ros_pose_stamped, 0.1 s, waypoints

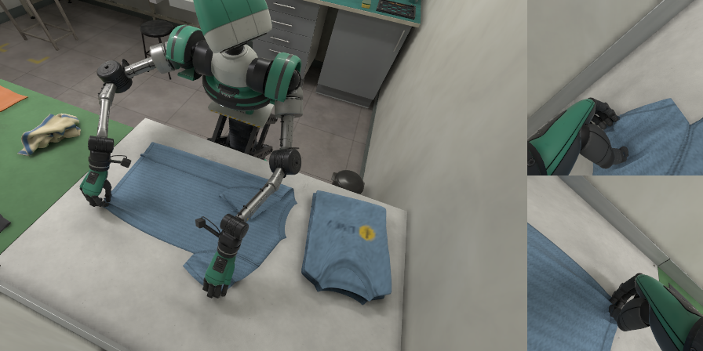R 629 -253 16, 1 -1 -100, 100 4 1, 0, tips 17 47 121, 20 61 126, 4 58 125, -13 53 121, -28 55 109. L 716 250 17, 3 -1 -100, -100 -1 -3, 48, tips 15 -16 124, 21 -79 125, 4 -78 125, -13 -79 122, -28 -81 109. Base. Camera 858 404 856, -56 -16 -81, -38 92 7
right_pose: {position: {x: 0.6293, y: -0.2526, z: 0.0161}, orientation: {x: 0.694, y: 0.720, z: 0.003, w: 0.008}}
right_gripper: {position: 0.0000}
right_thumb: {thumb_x: 0.0166, thumb_y: 0.0468, thumb_z: 0.1207}
right_index: {index_x: 0.0201, index_y: 0.0613, index_z: 0.1256}
right_middle: {middle_x: 0.0035, middle_y: 0.0582, middle_z: 0.1250}
right_ring: {ring_x: -0.0128, ring_y: 0.0534, ring_z: 0.1215}
right_little: {little_x: -0.0279, little_y: 0.0554, little_z: 0.1091}
left_pose: {position: {x: 0.7161, y: 0.2500, z: 0.0165}, orientation: {x: -0.710, y: 0.704, z: -0.012, w: 0.008}}
left_gripper: {position: 0.0476}
left_thumb: {thumb_x: 0.0150, thumb_y: -0.0159, thumb_z: 0.1245}
left_index: {index_x: 0.0206, index_y: -0.0787, index_z: 0.1249}
left_middle: {middle_x: 0.0036, middle_y: -0.0783, middle_z: 0.1250}
left_ring: {ring_x: -0.0127, ring_y: -0.0785, ring_z: 0.1219}
left_little: {little_x: -0.0276, little_y: -0.0811, little_z: 0.1093}
base: {forward: 0.0000, left: 0.0000, turn_left: 0.000}

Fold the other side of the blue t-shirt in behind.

right_pose: {position: {x: 0.6300, y: -0.2524, z: 0.0152}, orientation: {x: 0.694, y: 0.720, z: 0.000, w: 0.005}}
right_thumb: {thumb_x: 0.0189, thumb_y: 0.0692, thumb_z: 0.1084}
right_index: {index_x: 0.0198, index_y: 0.0406, index_z: 0.1173}
right_middle: {middle_x: 0.0043, middle_y: 0.0491, middle_z: 0.1209}
right_little: {little_x: -0.0278, little_y: 0.0563, little_z: 0.1091}
left_pose: {position: {x: 0.7153, y: 0.2504, z: 0.0115}, orientation: {x: -0.710, y: 0.704, z: -0.013, w: 0.008}}
left_gripper: {position: 0.0210}
left_thumb: {thumb_x: 0.0165, thumb_y: -0.0398, thumb_z: 0.1194}
left_index: {index_x: 0.0206, index_y: -0.0663, index_z: 0.1234}
left_middle: {middle_x: 0.0046, middle_y: -0.0721, middle_z: 0.1240}
left_ring: {ring_x: -0.0127, ring_y: -0.0736, ring_z: 0.1219}
left_little: {little_x: -0.0276, little_y: -0.0752, little_z: 0.1093}
base: {forward: -0.0009, left: -0.0005, turn_left: 0.000}
